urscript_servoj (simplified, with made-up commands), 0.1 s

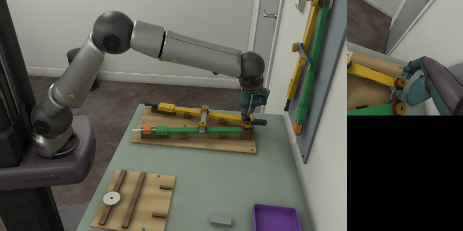R joints 19 40 16 67 26 58 -73, 665 10 67, -1 0 -100, 58 81 -1, 35, tips 15 22 124, 24 72 125, 6 73 125, -10 41 59, -22 41 54. Torso joints 492. Base. Camera 335 -785 593, 9 83 -54, 99 -12 -1
servoj([0.3248, 0.7063, 0.2851, 1.1744, 0.4458, 1.0081, -1.2728])
rq_move(162)
set_thumb([0.015, 0.022, 0.124])
set_index([0.024, 0.072, 0.125])
set_middle([0.006, 0.073, 0.125])
set_ring([-0.010, 0.041, 0.059])
set_little([-0.022, 0.041, 0.054])
set_torso([0.492])
set_base([0.000, 0.000, 0.0000])

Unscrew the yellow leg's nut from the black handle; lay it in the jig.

servoj([0.1230, 0.5464, 0.0582, 1.3968, 0.3928, 0.6450, -0.6959])
rq_move(163)
set_thumb([0.015, 0.021, 0.124])
set_index([0.023, 0.072, 0.125])
set_middle([0.006, 0.072, 0.125])
set_ring([-0.010, 0.041, 0.064])
set_little([-0.021, 0.040, 0.057])
set_base([0.000, 0.000, 0.0003])
